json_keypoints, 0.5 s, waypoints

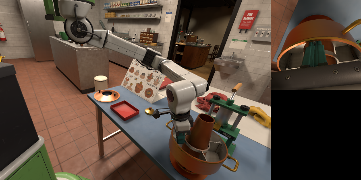R 205 -516 128, 5 -24 -97, 98 19 0, 3. Base. Camera -207 -392 525, 88 19 -44, 24 -97 8
{"arm": {"points": [199.2, -486.2, 244.5, 193.7, -517.7, 128.3, 216.0, -513.5, 128.3]}, "base": [0.0, 0.0, 0.000]}

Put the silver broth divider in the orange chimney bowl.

{"arm": {"points": [199.2, -486.2, 243.3, 186.7, -519.1, 127.1, 223.1, -512.2, 127.1]}, "base": [0.0, -0.1, 0.000]}
